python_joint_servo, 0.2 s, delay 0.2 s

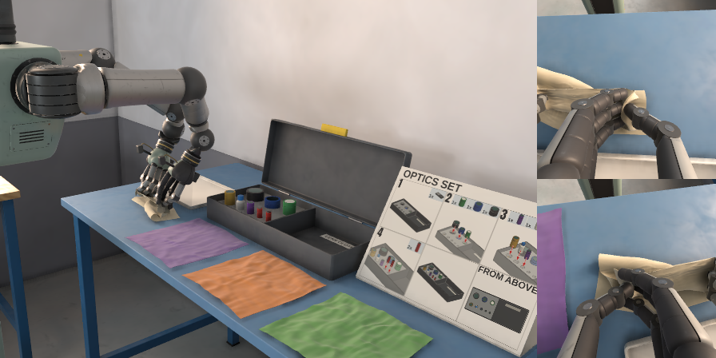R joints 90 5 -122 65 -67 45 70, 482 -24 40, -51 18 -84, 19 98 9, 0, tips 0 0 142, 23 -2 143, 0 15 149, -23 -3 143. L joints 94 4 -136 60 -71 53 42, 503 128 39, -54 -3 -84, 10 99 -9, 0, tips 0 5 143, 23 -8 146, 0 -12 147, -23 -6 145. Torso joints 787. Base. Camera -426 -1441 647, 66 69 -30, 73 -69 2
right.servo_j([1.579, 0.094, -2.121, 1.138, -1.166, 0.789, 1.219])
right.gripper.move(0.000)
right.move_thumb(0.000, 0.000, 0.142)
right.move_index(0.023, -0.002, 0.143)
right.move_middle(0.000, 0.015, 0.149)
right.move_ring(-0.023, -0.003, 0.143)
left.servo_j([1.641, 0.073, -2.376, 1.043, -1.245, 0.928, 0.734])
left.gripper.move(0.000)
left.move_thumb(0.000, 0.005, 0.143)
left.move_index(0.023, -0.008, 0.146)
left.move_middle(0.000, -0.012, 0.147)
left.move_ring(-0.023, -0.006, 0.145)
torso.move(0.787)
base.move(0.000, 0.000, 0.000)

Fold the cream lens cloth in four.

right.servo_j([1.584, 0.098, -2.114, 1.157, -1.170, 0.774, 1.230])
right.move_thumb(0.000, 0.008, 0.137)
right.move_index(0.023, -0.002, 0.144)
right.move_middle(0.000, -0.002, 0.143)
right.move_ring(-0.023, -0.002, 0.143)
left.servo_j([1.648, 0.088, -2.357, 1.072, -1.246, 0.900, 0.751])
left.move_thumb(0.000, 0.002, 0.141)
left.move_index(0.023, -0.006, 0.145)
left.move_middle(0.000, -0.006, 0.145)
left.move_ring(-0.023, -0.007, 0.145)
